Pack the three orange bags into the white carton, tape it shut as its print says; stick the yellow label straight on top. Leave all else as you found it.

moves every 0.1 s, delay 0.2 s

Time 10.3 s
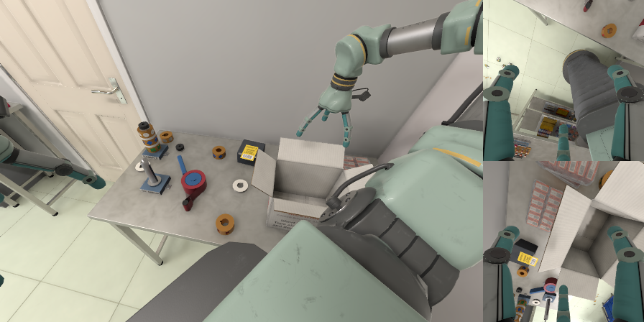C546 R557592378500600500471500404142t500418647i571541647m429541647e595508323 L423559275500600501570500571142t500582647i571459647m429459647e383507217 E454546

E444496
hold
hold
hold
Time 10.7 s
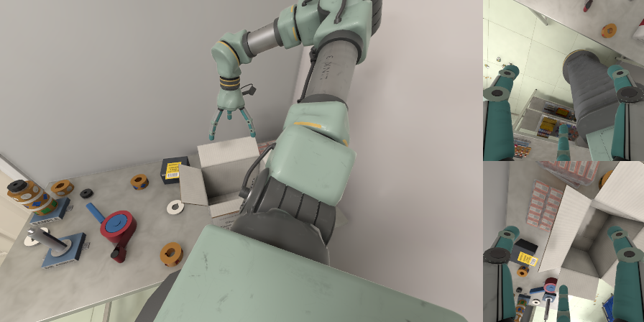C544 R488593388499600500515500401142t500418647i571541647m429541647e546509354 L411559238499600500533500595142t500582647i571459647m429459647e400507168 E429544

hold
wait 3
Rt500495498i504503498m496503498
Rt500486492i513507493m487507493
Rt500477485i520511486m480511486
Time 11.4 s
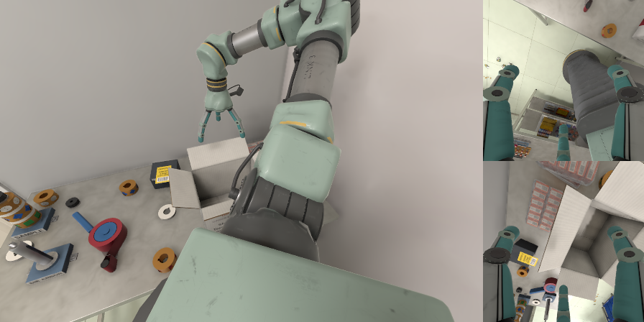C544 R482593387499600500518500402142t500417646i571541646m429541646e541509356 L410560235499600500529500596142t500582647i571459647m429459647e402507165 E427544

Rt500478483i520512484m480512484
Ri514508487m486508487
hold
hold
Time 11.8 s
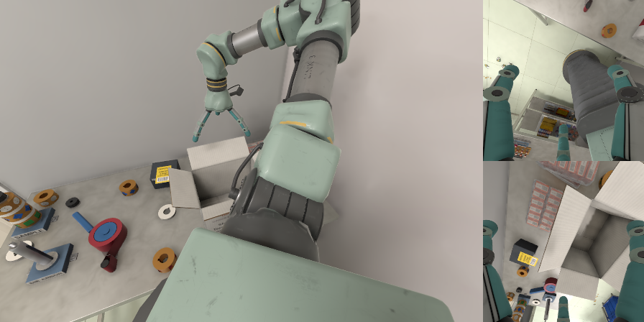C544 R482593387499600500518500402142t500393629i592553632m408553632e541509356 L410560235499600500529500596142t500582647i571459647m429459647e402507165 E427544

hold
R506502504500497500500t500504503i497498502m503498502
R513505512500493500500t500505504
R523512523500487500500
R531516532500482500500t500502501i497498502m503498502
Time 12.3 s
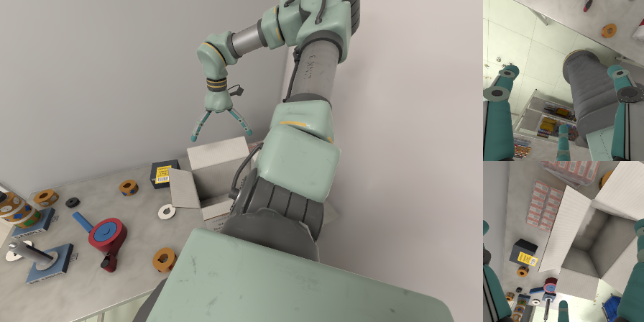C544 R483593388499600500519500402142t500392628i592553631m408553631e541509356 L410560235499600500529500596142t500582647i571459647m429459647e402507165 E427544

R536520538501478500500t500502501i499500500m501500500
R538521541501477500500
R539522542501477500500i501501499m499501499
R539521542501477500500
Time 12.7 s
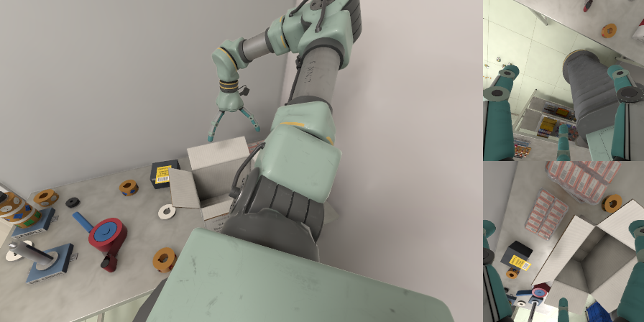C544 R494600400499600500542500409142t500397631i588551634m412551634e545515358 L411559235499600500529500596142t500582647i571459647m429459647e402507165 E427544

R539522541501476499500
R538524540501476499500
R535533536501479500500
R530543531501482500500
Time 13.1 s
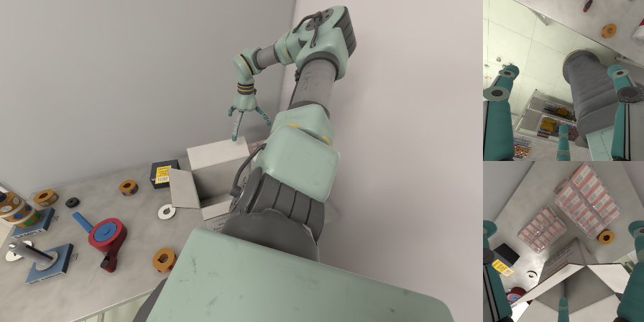C544 R508609416499600500566500425142t500397632i588551633m412551633e544524362 L410559235499600500529500596142t500582647i571459647m429459647e402507164 E427544

R519553519501488500500
R510556509
R503547501
R501534499
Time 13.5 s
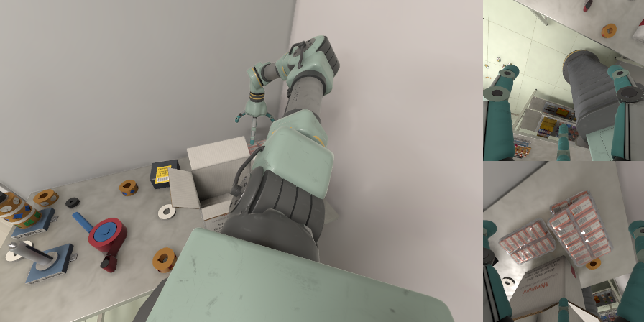C544 R517625426499600500580500439142t500397632i588551633m412551633e541538367 L410559234499600500529500596142t500582647i571459647m429459647e402507164 E427544

R501517498
R501506498
hold
hold
